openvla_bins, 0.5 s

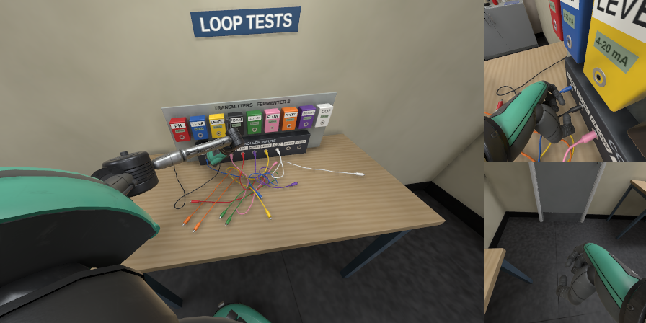R 574 259 245, 2 38 93, 95 28 -13, 10, tips 18 29 106, 18 65 108, 7 43 74, -10 40 66, -22 39 59. L -110 -13 781, 11 34 94, 98 -18 -5, 10, tips 18 -30 106, 18 -65 108, 6 -43 73, -10 -40 65, -21 -39 59. Base. Head 32 37. Camera 556, -4 -76 -65

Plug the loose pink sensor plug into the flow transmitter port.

128 128 128 128 128 128 26 128 128 128 128 128 128 128 128 128 128 128 128 128 128 128 136 124 97 119 165 180 26 128 128 128 128 128 128 128 128 128 128 128 128 128 128 128 128 128 128 128 128
